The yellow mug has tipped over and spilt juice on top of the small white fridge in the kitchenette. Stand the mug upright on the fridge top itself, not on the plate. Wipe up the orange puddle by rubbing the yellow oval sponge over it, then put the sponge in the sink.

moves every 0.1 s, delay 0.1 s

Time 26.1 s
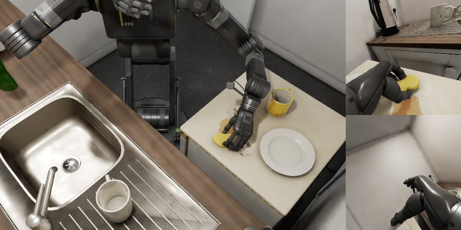C555 R481623441597517481488463408096t515488623i521606624m504606625r487607622l472604602e377659439 L546747402456589489504514599038t517482624i521429625m504428625r487431622l472410609e579727506

hold
Lr500501500
Lr500501500
Ll500499500
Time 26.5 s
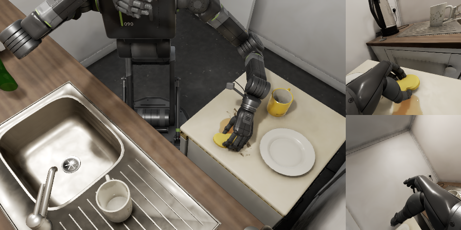C555 R482623441597517481488463408096t515488623i521606624m504606625r487607622l472604602e377659439 L546747402456589489504515599038t517482624i521429625m504428625r487431622l472410609e579727506

L499504503
L499504508r500501500
L500504517r500501500
L501504527r500501500
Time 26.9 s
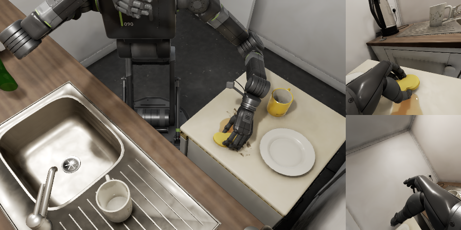C555 R482623441597517481488463408096t515488623i521606624m504606625r487607622l472604602e377659439 L546747404456589489504515599039t517482624i521429626m504428625r487428622l472410609e579727508

L501503534
L501503537r500502499
L502503538e497499537
L502503537r501502499
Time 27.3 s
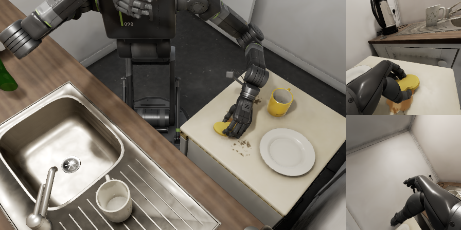C555 R482623441597517481488463408096t515488623i521606624m504606625r487607622l472604602e377659439 L548747418456589488504515599039t517482624i521429626m504427625r487426622l472410609e580725520

L506502531r501501500
L513502522
L517502508r500501500
L517502494
